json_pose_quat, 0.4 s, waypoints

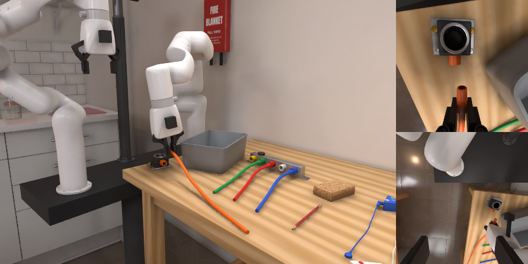R 228 -280 362, 0 0 -100, 0 100 0, 89. L 374 -116 96, 7 13 -99, 29 95 15, 12. Camera 1137 -766 372, -68 70 -21, 72 70 0
{"right": {"position": [0.228, -0.280, 0.362], "rotation": [0.000, 0.000, 1.000, 0.000], "gripper": 0.089}, "left": {"position": [0.374, -0.116, 0.096], "rotation": [0.023, 0.149, 0.986, 0.072], "gripper": 0.012}}

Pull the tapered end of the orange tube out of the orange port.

{"right": {"position": [0.227, -0.280, 0.362]}, "left": {"position": [0.367, -0.109, 0.244], "rotation": [-0.004, 0.153, 0.985, -0.079], "gripper": 0.000}}
